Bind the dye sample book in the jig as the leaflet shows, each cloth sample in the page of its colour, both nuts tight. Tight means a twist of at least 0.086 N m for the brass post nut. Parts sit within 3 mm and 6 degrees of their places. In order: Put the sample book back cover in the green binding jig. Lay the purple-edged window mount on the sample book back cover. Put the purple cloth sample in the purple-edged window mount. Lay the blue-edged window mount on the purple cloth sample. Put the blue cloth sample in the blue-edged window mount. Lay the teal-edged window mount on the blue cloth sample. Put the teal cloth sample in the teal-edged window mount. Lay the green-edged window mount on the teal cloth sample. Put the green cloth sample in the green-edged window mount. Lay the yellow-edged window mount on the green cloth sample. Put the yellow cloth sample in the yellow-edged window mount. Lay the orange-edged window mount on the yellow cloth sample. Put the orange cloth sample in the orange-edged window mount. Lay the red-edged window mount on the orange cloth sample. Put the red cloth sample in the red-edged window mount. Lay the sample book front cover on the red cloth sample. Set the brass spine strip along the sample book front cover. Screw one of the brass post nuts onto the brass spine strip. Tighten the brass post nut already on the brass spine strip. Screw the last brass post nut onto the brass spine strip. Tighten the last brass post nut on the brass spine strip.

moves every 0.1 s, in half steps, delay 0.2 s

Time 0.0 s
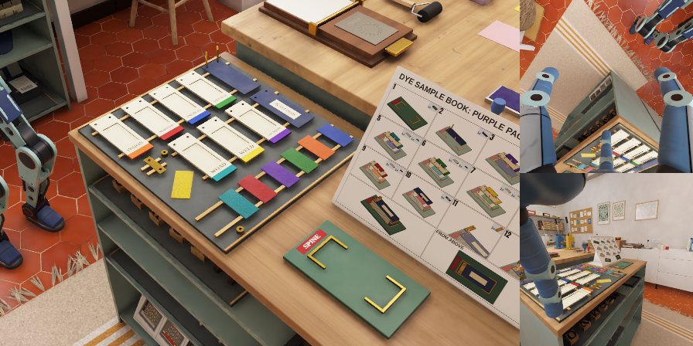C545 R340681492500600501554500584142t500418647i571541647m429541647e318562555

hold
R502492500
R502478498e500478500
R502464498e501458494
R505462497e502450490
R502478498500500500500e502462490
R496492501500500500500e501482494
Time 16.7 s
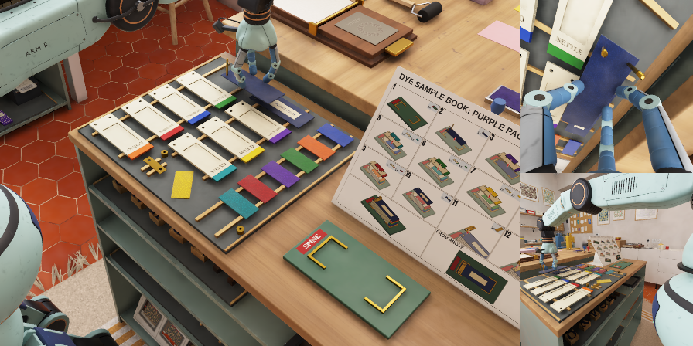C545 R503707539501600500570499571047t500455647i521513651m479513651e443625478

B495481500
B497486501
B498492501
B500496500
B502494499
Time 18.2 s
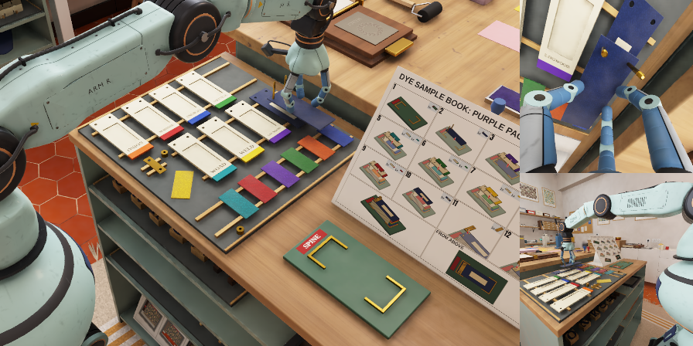C545 R531708517501600500570499571047t500455647i521513651m479513651e471625456

hold
hold
hold
hold
hold
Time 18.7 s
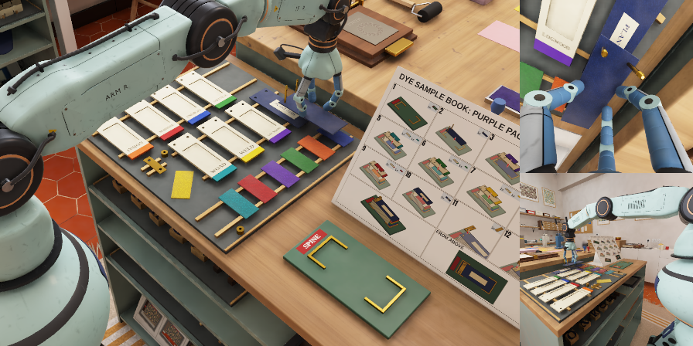C545 R536708514501600500570499571047t500455647i521513651m479513651e476625454

hold
hold
R498500498
R495498481
R490496462
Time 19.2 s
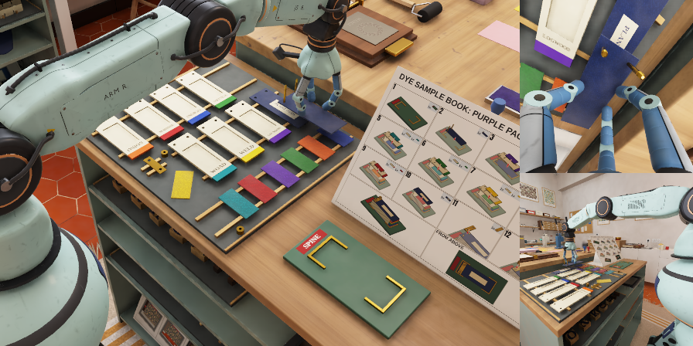C545 R536707514501600500570499571047t500455647i521513651m479513651e475625454

R481492440
R473492423
R471490411500500500500
R470490404500500500500
R469490402500500500500
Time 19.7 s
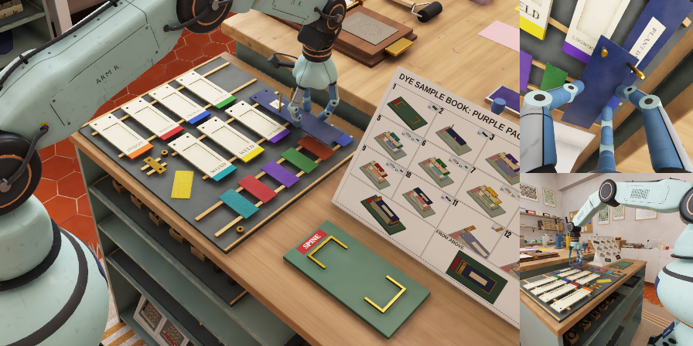C545 R532706502501600501570499571047t500455647i521513651m479513651e474604448

R469492402
R469492402500500500500
R470490404
R470490404
R472492407
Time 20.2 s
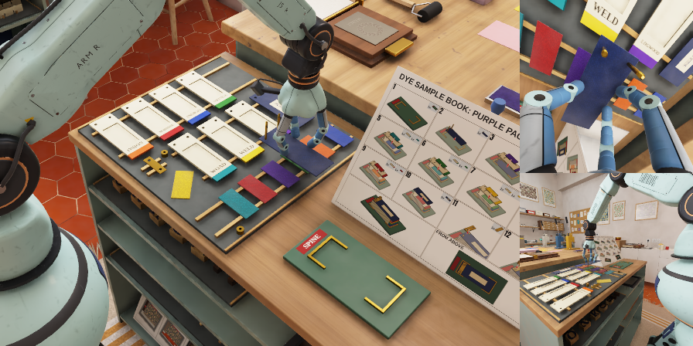C545 R523704476503600502570497571047t500455647i521513651m479513651e470582435

R479492414
R490494420500500500500
R505496428
R517496432
R530496434
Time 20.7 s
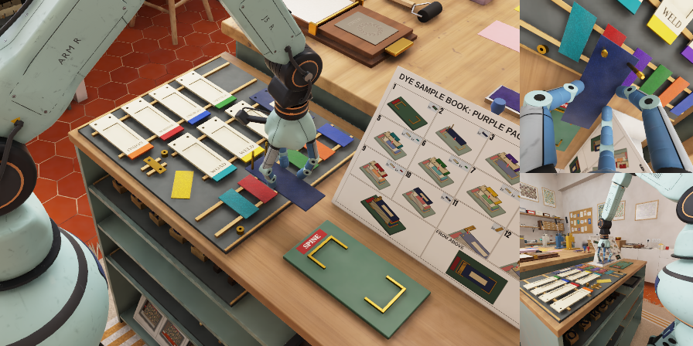C545 R517702451503600503570496571047t500455647i521513651m479513651e468571423

R544498436
R559500434
R570500430500500498500
R572502430
R569502434
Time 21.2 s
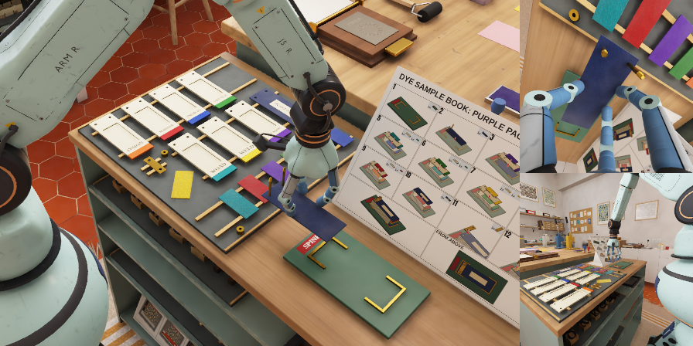C545 R527701432503600503570496571047t500455647i521513651m479513651e473571414

R562508443
R552516453
R540530464500500498500
R529540472
R517540484
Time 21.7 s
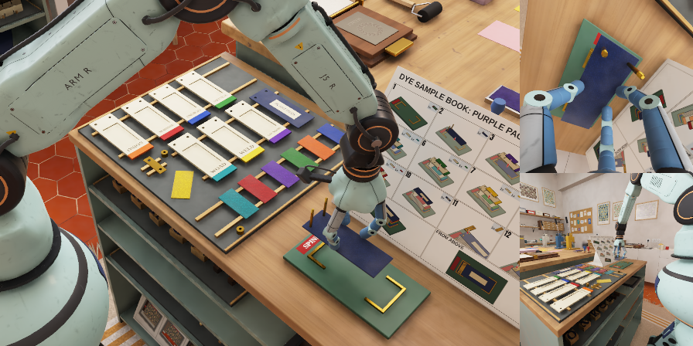C545 R544703415503600504570495571046t500455647i521513651m479513651e482578405

R507534493
R502520498
hold
R498500500
hold
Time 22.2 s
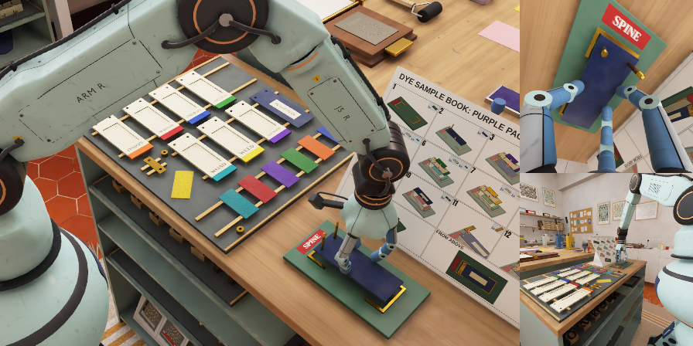C545 R549712411504600504570495571046t500455647i521513651m479513651e488585403

hold
hold
R500506498
R498512498500502500500
R498514498
R498512498
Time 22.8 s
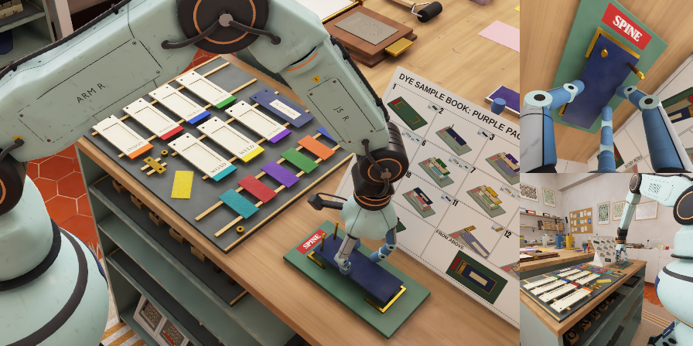C545 R549713411504600504570495571046t500455647i521513651m479513651e488585403

R500510500
R500508500
hold
R500502500
R500502500
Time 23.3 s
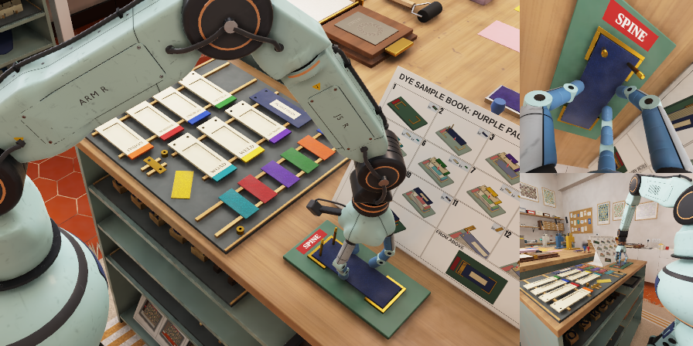C545 R548716411504600504571495571046t500455647i521513651m479513651e489587403

hold
hold
Rt500490500i505503500m495503500
Rt500488500
Rt500488500
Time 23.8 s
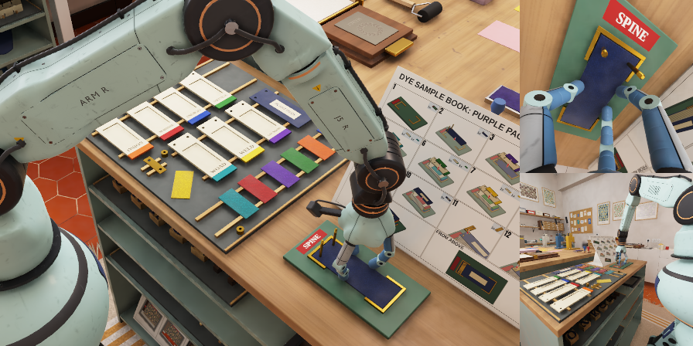C545 R548716411504600504571495571047t500455647i521513651m479513651e489588403

Rt500488499i503502499m497502499
Rt500493500i504502499m496502499
hold
Ri504502499m496501499
Ri504502499m496501499
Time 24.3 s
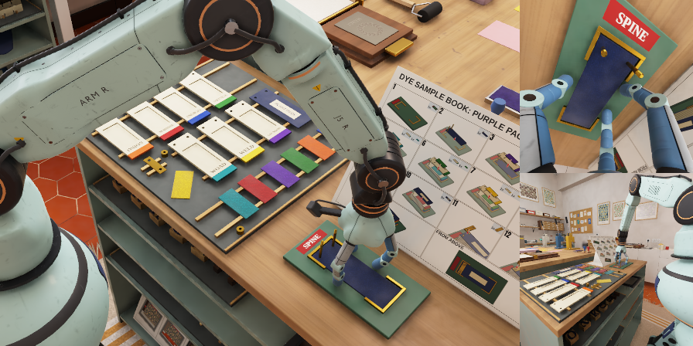C545 R548716411504600504571495571068t500438646i527516650m473516650e489588403

Ri503501499m497501499
Ri501500499m499501499
Ri500499499m500500499
Ri499499498m501500498
R500498500t500501500i499499498m501499498
R500486500i499500499
R500470500
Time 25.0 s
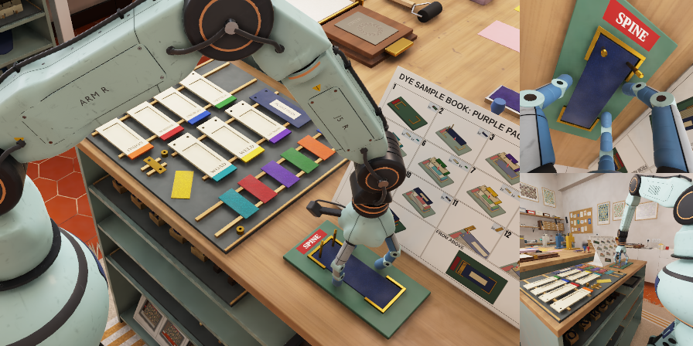C545 R548716411504600504571495571072t500438647i530517647m470517647e489588403

R500454500
R498446502
R486450512
R474462524
R455476542
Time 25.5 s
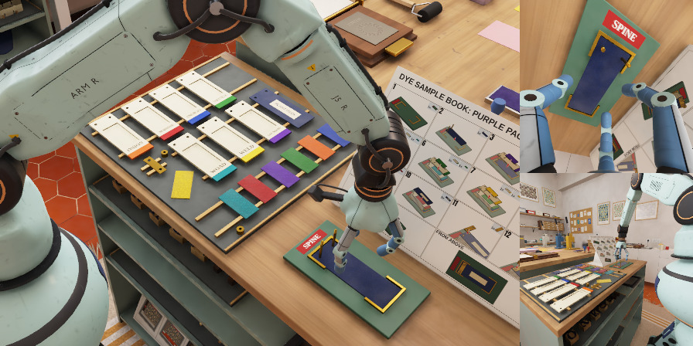C545 R548706411504600504571494571070t500438647i529517647m470517646e485582403

R440486558
R431494566498498502500
R424500571
R428502574500500502500
R431500576
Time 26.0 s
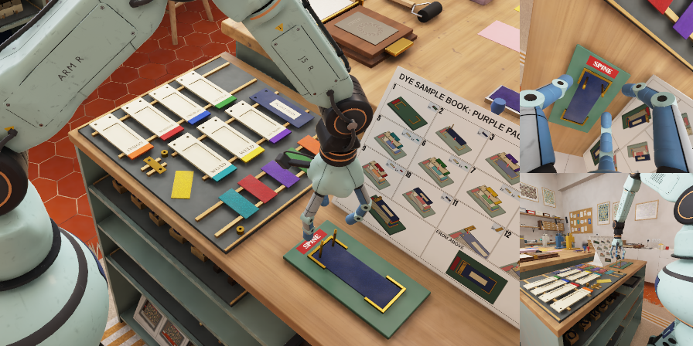C545 R533701425504600503570495571070t500438647i529517647m470517646e476573409

R441502582
R452504590500500502500
R465506596499500504500
R474508599
R480508600
